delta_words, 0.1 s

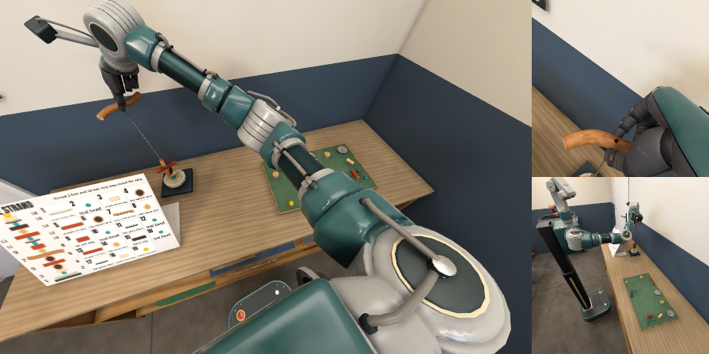R -400 282 447, -30 94 -18, -60 -4 80, 5, tips 16 32 125, 16 60 126, 7 44 67, -10 41 60, -21 40 55. Base. Head -28 55. Camera 687, 0 82 57, 100 0 0

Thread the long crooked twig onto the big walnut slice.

R down 7 tipaway 0 close 5t500505499i500495499m500500500r500500499l500500500 B500500500 E500500
